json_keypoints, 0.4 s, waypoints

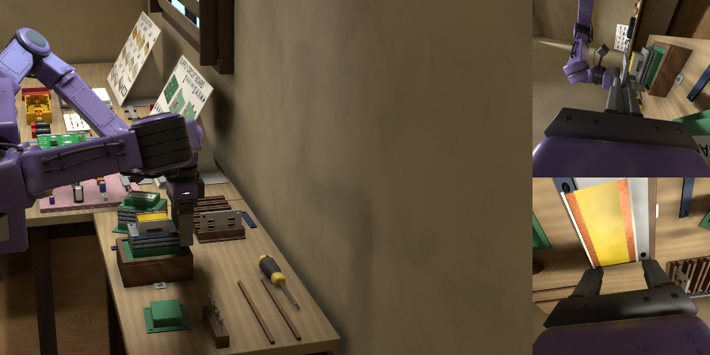R 444 10 852, 0 0 -100, 1 100 0, 68. L 385 174 928, -1 -100 0, 0 0 -100, 5. Base. Camera 120 -1618 1591, 28 90 -35, 96 -29 2
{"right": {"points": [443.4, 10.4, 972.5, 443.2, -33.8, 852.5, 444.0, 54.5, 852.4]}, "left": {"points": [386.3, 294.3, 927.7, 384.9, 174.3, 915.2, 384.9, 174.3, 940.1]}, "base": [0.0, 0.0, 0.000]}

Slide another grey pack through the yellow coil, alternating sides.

{"right": {"points": [445.2, 10.4, 972.8, 444.7, -46.8, 852.9, 445.8, 67.2, 852.7]}, "left": {"points": [386.0, 294.3, 927.9, 384.6, 174.3, 918.1, 384.6, 174.3, 938.1]}}
